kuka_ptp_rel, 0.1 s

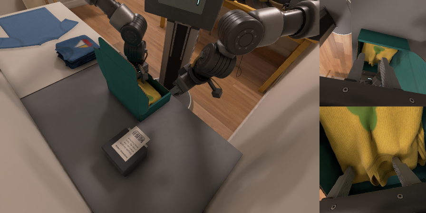R joints 98 6 -123 109 -57 -2 -54, 437 -76 26, 0 0 -100, 90 -44 0, 76. L joints 105 30 -108 98 -59 30 49, 511 130 181, -19 -38 -90, 90 -43 -1, 32. Torso joints 697. Base. Camera 916 169 625, -56 -13 -82, -36 93 10

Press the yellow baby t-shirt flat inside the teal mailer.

R: PTP_REL {A1 -0.01, A2 -0.02, A3 0.03, A4 0.17, A5 -0.04, A6 -0.09, A7 0.17}
R: GRIP(83.0)
